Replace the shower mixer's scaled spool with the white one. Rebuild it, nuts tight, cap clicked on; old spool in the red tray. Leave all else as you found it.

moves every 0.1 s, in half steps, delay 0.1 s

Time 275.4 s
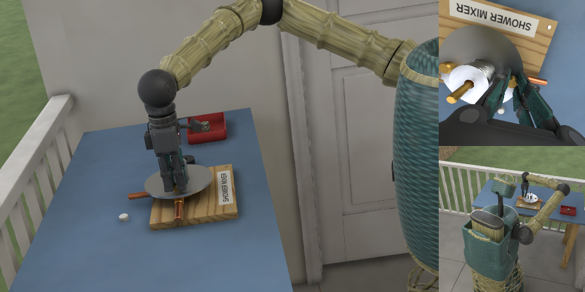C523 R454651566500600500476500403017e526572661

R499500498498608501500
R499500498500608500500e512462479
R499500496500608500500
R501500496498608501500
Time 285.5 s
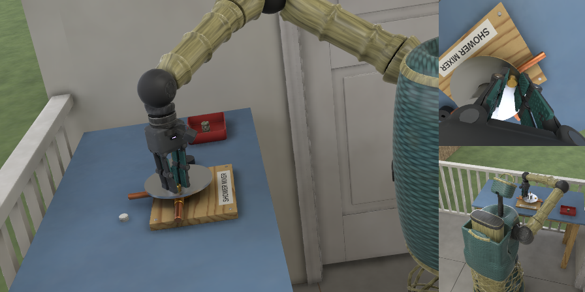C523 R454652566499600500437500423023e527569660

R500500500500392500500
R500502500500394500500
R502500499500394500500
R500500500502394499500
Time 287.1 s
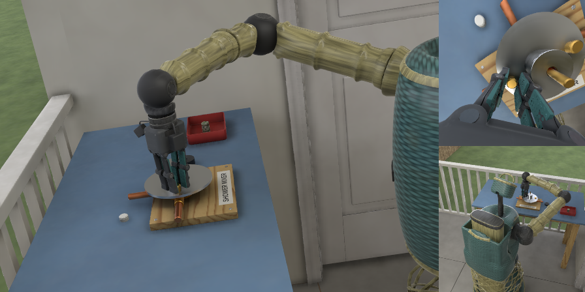C523 R454651566500600500567500574023e519596668

R500500500500396500500
R502502499500420500500
R500500500501462502500
hold
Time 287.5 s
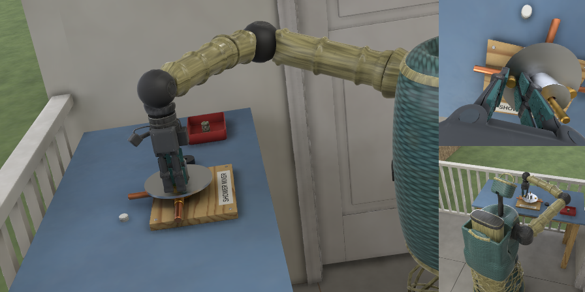C523 R454652567500600500502500600023e518601669

hold
hold
R501500497500500500477
hold
hold
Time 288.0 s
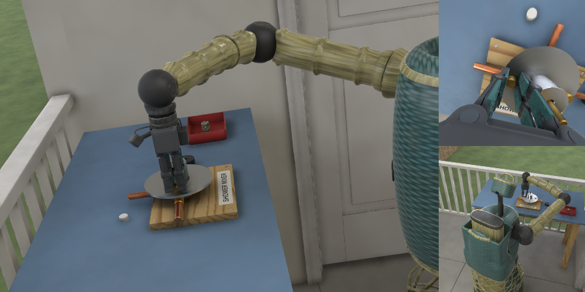C523 R454652566499600500497500600018e518601669

hold
R499500503500524500500
R499500503500564500500
R499500503499592498500e503484497
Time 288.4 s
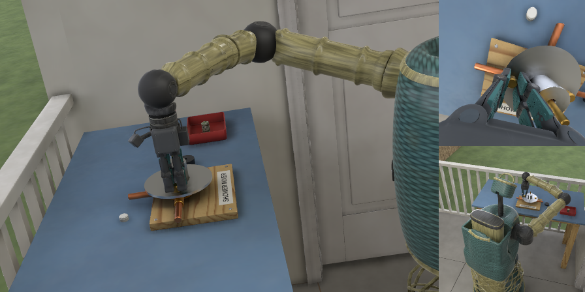C523 R454652566499600500510500599017e518600669

R501500502499602498500
R501498502500604500500
R500498500500606500500
R500498500500606500500e505478496
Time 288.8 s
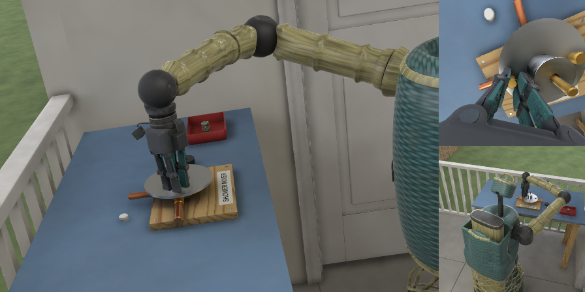C523 R454652566500600500568501573017e519596668

R501498502500608500500
R501498502499608498500
R501498502499608498500
R500498500500608500500
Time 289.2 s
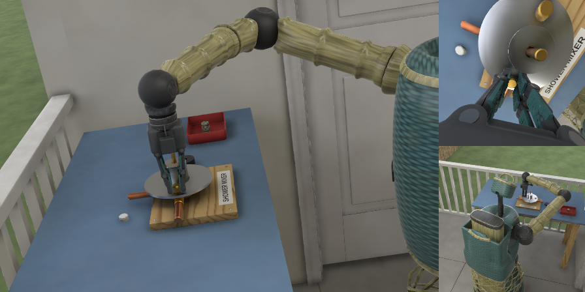C523 R454652566500600500600500502017e521591668

R500498500500606500500e508470491
R500498500500606500500
R500498500499606498500
R500498500499608498500
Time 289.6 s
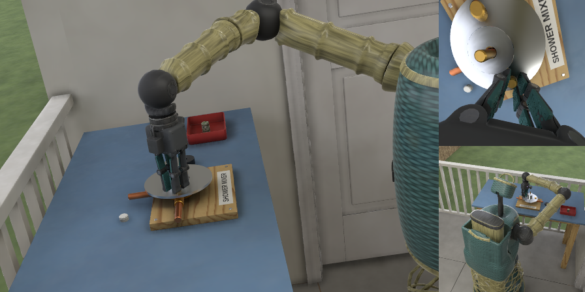C523 R454652566499600500564500423017e523582665

R500498500500608500500
R500498500500606500500e509466489
R500498500500606500500
R500498500500608500500
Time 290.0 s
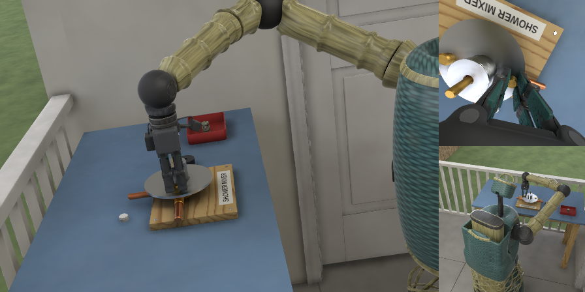C523 R454652566500600500500500400017e525576663

R500498500500608500500
R500498500500606500500
R500498500500606500500
R500498500500610500500
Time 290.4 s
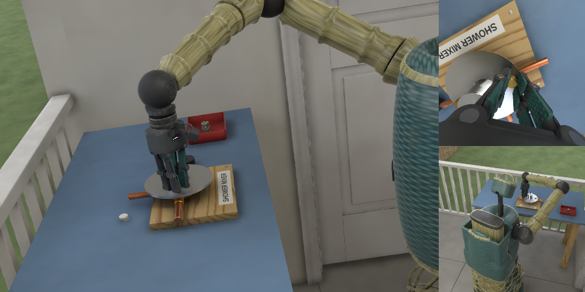C523 R454652567500600500422500438017e528565657

R500498500500612500500e516458473
R499498498500612500500
R499498498500594500500
R499498498500552500500
